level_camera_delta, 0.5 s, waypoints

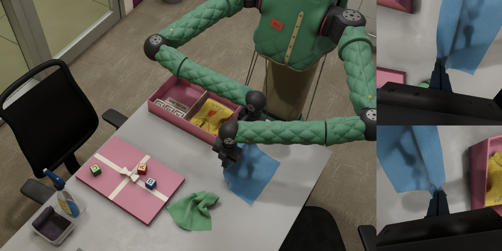R 280 1460 1099, 0 100 0, -83 0 56, 2. L 166 1446 930, 0 100 0, 83 0 -56, 2. Base. Camera 2324, 1 79 61, 100 -1 0

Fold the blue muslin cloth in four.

R500500500500500501498 L501501499500499499498 B500500500
